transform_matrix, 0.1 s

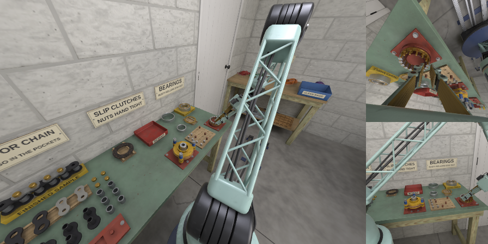R 330 -652 68, 45 46 -76, -71 71 0, 21. Base. Camera 36 144 670, 51 -60 -61, -76 -65 0
matrix: -0.540 -0.709 0.454 0.330 -0.542 0.705 0.457 -0.652 -0.644 0.001 -0.765 0.068; gripper: 0.021
base: 0.000 0.000 0.000

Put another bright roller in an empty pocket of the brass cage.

matrix: -0.540 -0.709 0.453 0.330 -0.542 0.705 0.458 -0.652 -0.644 0.001 -0.765 0.072; gripper: 0.028
